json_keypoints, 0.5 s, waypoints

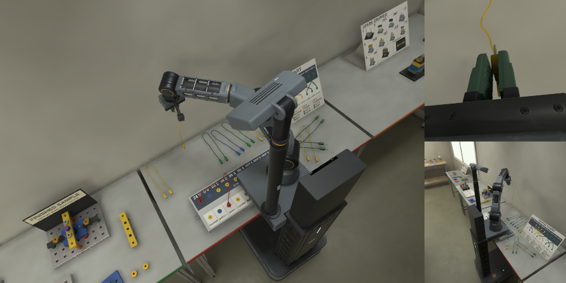R 445 324 481, 36 2 -93, -6 100 0, 12. Base. Camera -374 478 1287, 56 -20 -81, -50 -85 -13
{"arm": {"points": [401.0, 321.1, 593.0, 445.5, 307.8, 481.2, 443.6, 339.6, 481.2]}, "base": [0.0, 0.0, 0.000]}

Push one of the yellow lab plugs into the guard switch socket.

{"arm": {"points": [310.2, 285.9, 422.0, 384.2, 275.1, 327.6, 385.8, 295.0, 328.7]}, "base": [0.1, 0.0, 0.000]}
